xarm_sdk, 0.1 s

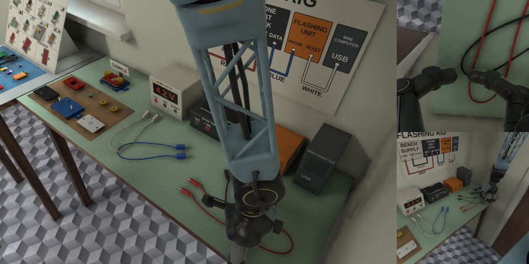R 550 -333 27, 10 -2 -100, 94 33 8, 15, tips 0 -20 158, 30 125 157, 0 17 160, -30 125 157. Camera 248 -457 676, 52 50 -69, 71 -70 3
arm.set_servo_cartesian([550.4, -333.0, 26.7, 175.2, 2.9, 109.3])
arm.set_gripper_position(82)
arm.move_thumb(0.0, -20.4, 158.0)
arm.move_index(30.3, 124.7, 157.0)
arm.move_middle(0.0, 17.5, 160.0)
arm.move_ring(-30.3, 124.7, 157.0)

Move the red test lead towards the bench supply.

arm.set_servo_cartesian([550.0, -326.8, 9.6, 174.9, 2.9, 108.0])
arm.set_gripper_position(84)
arm.move_thumb(0.0, -20.3, 158.1)
arm.move_index(30.3, 125.0, 157.1)
arm.move_middle(0.0, 17.8, 160.2)
arm.move_ring(-30.3, 125.0, 157.1)
